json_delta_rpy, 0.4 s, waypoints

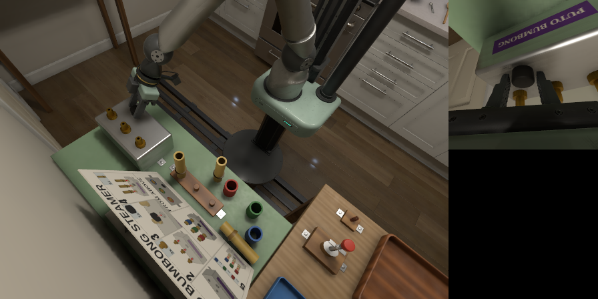R 566 -254 107, 45 -16 -88, 34 94 0, 40. Camera 759 230 713, -42 -26 -87, -68 73 11

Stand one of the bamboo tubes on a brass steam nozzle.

{"arm": {"position": {"x": -2.9, "y": 1.3, "z": 5.1}, "grip": 0.41}}
